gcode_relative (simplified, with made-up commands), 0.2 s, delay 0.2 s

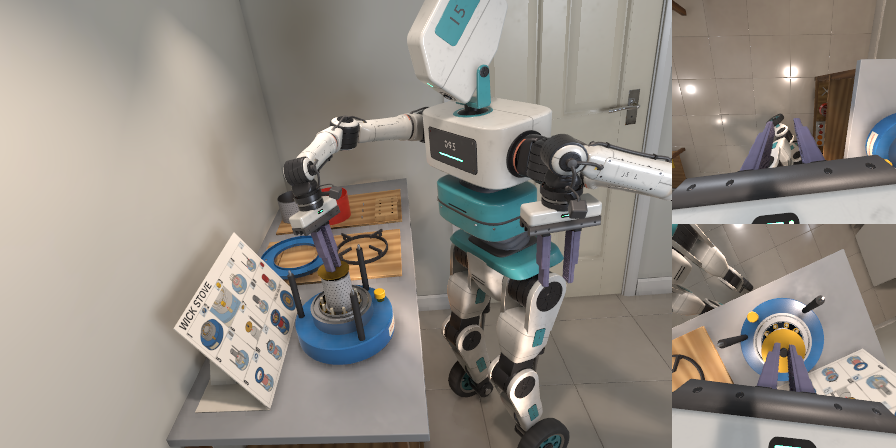R 549 25 223, -8 15 -98, 89 45 0, 15. L 221 420 257, 0 0 -100, 92 -39 0, 37. Base. Camera 836 951 829, -29 -84 -45, -90 40 -18

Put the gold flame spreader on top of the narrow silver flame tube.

T1 G91 G1 X-0.1 Y0.3 Z-0.6 A0.0 B0.0 C0.0 S29.7
